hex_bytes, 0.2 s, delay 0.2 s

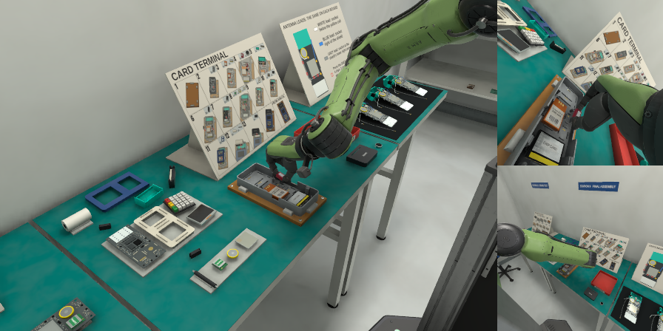R 81 568 784, 3 95 30, -76 -17 63, 7, tips 15 31 124, 15 62 126, 7 44 65, -10 42 58. Base. Camera 1443, 0 57 82, 100 0 0

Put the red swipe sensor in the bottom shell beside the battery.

7FA80780C8008077E4FFF800800800800800800800800800800800800800800800
